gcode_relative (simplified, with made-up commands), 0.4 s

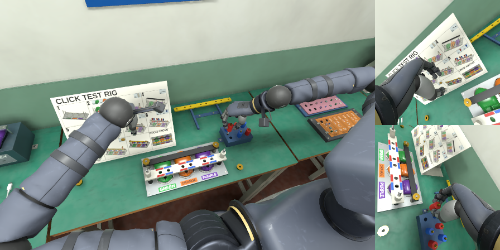R 435 -44 155, 0 0 -100, 65 76 0, 14, tips 15 33 124, 24 62 126, 6 62 125, -10 42 57, -22 41 51. L 477 329 223, 0 1 -100, -100 0 0, 32, tips 15 -23 124, 24 -70 125, 6 -70 126, -10 -40 66, -22 -39 59. Base. Camera 64 280 742, 57 -21 -79, -29 -96 5

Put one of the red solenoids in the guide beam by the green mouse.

T1 G91 G1 X-25.0 Y93.2 Z12.7 A0.6 B0.0 C0.0 S0.0
T2 G91 G1 X0.0 Y0.0 Z0.0 A0.0 B0.0 C0.0 S32.5
